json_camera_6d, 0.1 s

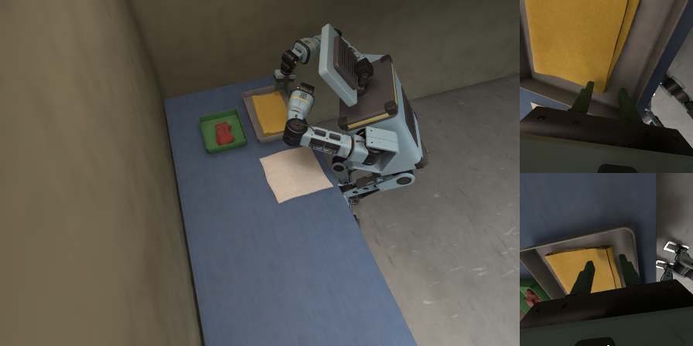R 117 -488 1909, -22 60 77, 94 -7 32, 44. L 184 -279 1775, -21 60 77, 94 -9 33, 44. Base. Camera 2179, -4 -55 -83
{"right": {"position": [0.117, -0.488, 1.909], "rotation": [-0.248, -0.799, 0.548, 0.944, -0.072, 0.323], "gripper": 0.044}, "left": {"position": [0.184, -0.279, 1.775], "rotation": [-0.266, -0.791, 0.550, 0.941, -0.089, 0.327], "gripper": 0.044}, "base": [0.000, 0.000, 0.000]}

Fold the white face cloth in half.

{"right": {"position": [0.113, -0.503, 1.885], "rotation": [-0.248, -0.798, 0.549, 0.953, -0.099, 0.286], "gripper": 0.040}, "left": {"position": [0.179, -0.294, 1.750], "rotation": [-0.266, -0.790, 0.552, 0.950, -0.117, 0.290], "gripper": 0.040}, "base": [0.000, 0.000, 0.000]}
